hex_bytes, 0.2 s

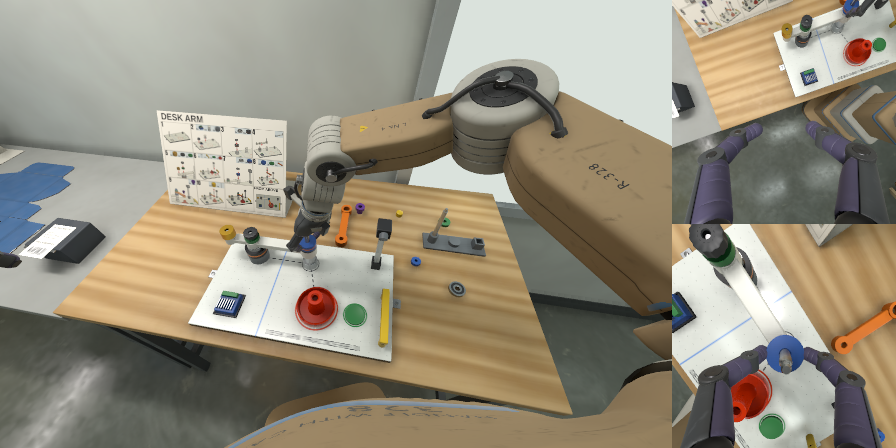R -70 491 372, -21 96 20, 70 0 71, 37, tips 0 -26 146, 0 28 147. L -421 246 175, 14 95 27, 89 0 -45, 50, tips 0 34 146, 0 -33 147. Base. Head -13 49. Camera 1434, 0 75 66, 100 0 0

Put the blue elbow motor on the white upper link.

7EF7FD842800800800D368008008008008008008008008008008008009AC800800800800800800800800800800800
